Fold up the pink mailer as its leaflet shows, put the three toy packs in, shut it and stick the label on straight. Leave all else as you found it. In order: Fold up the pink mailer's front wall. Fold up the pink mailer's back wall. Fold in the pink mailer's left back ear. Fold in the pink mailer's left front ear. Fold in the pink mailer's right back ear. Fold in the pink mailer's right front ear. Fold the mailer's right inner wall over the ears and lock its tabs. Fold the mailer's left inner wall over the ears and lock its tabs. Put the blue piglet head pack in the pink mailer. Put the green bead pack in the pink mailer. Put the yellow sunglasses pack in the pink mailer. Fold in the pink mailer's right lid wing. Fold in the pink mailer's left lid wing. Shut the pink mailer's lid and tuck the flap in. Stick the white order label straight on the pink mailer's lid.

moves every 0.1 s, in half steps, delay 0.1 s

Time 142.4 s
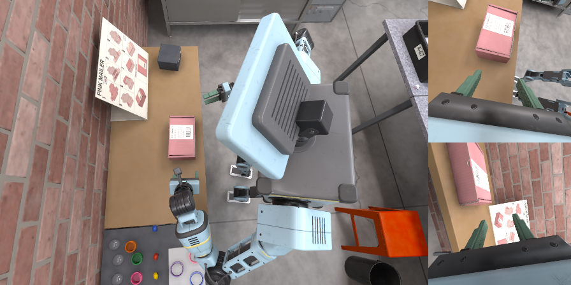C573 R501740376406514468487401495055e613701430 L482735285499582557600500501077e514726194

hold
hold
hold
hold
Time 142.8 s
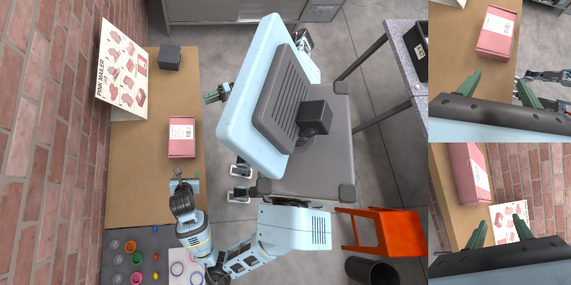C573 R501740376406514468487401495055e613701430 L482735285499582557600500501077e514726194

done
